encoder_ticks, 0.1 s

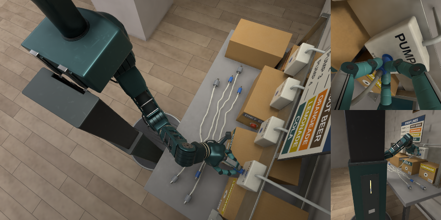R joints 114 20 113 49 -105 41, -5 -517 258, 1 -89 -46, -86 -24 45, 10, tips 0 -16 153, 5 3 148, -16 9 153. Torso joints 716. Base. Camera -120 -365 1028, 23 26 -94, 50 -86 -11
3347,2273,3338,2603,854,2516,10,0,-16,153,5,3,148,-16,9,153,716,0,0,2048

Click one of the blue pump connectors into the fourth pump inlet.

3336,2290,3302,2593,871,2506,34,0,18,129,-23,-13,122,26,-16,114,716,0,0,2048
